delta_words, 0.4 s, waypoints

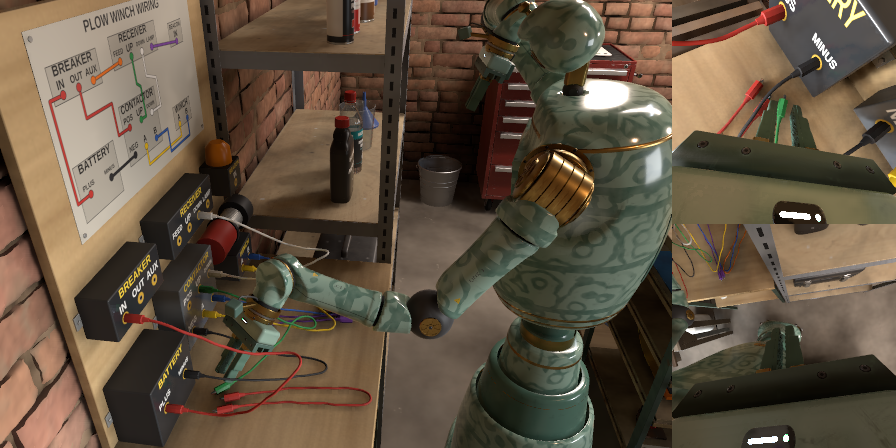R 310 376 1200, -34 94 2, 6 0 100, 6. L -212 751 742, -50 77 -40, -63 0 78, 19. Base. Camera 794, 0 50 87, 100 0 0

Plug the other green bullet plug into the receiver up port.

R near 1 open 2 L left 8 down 23 near 7 cw 1 B500500500
